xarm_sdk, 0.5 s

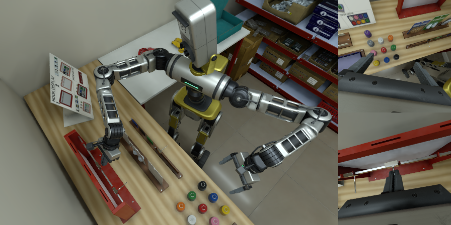R 601 -162 254, 48 -14 -86, -28 -96 0, 3. L 377 333 328, 36 -36 -86, -71 -71 0, 110. Base. Camera 688 245 1147, -45 -29 -84, -55 84 1
right.set_servo_cartesian([600.8, -162.1, 254.1, -179.7, -30.1, -16.2])
right.set_gripper_position(21)
left.set_servo_cartesian([376.9, 332.9, 327.9, 179.9, -30.3, -44.8])
left.set_gripper_position(850)
base.move(0.0, 0.0, 0.0)

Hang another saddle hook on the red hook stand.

right.set_servo_cartesian([602.4, -162.6, 230.4, -179.7, -30.2, -16.3])
right.set_gripper_position(0)
left.set_servo_cartesian([376.8, 332.9, 327.9, 179.9, -30.3, -44.8])
